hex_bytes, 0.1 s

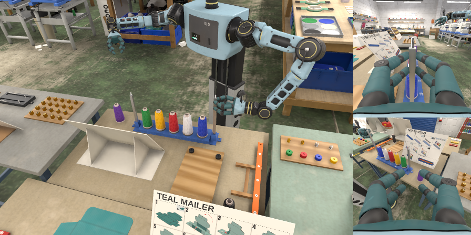R -406 626 1424, 23 40 -89, -97 0 -25, 28, tips 18 -22 131, 19 22 131, -19 22 131, -19 -22 131. L 141 722 952, -95 1 31, 31 0 95, 7, tips 19 12 130, 19 -11 130, -19 -11 130, -19 12 130. Base. Camera 968, -4 64 77, 100 7 0

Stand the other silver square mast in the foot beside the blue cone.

800800800800800800C0C8008008008008008008008008008008008007E9808806800800800FFF800800800800800800800800800800800800800800800
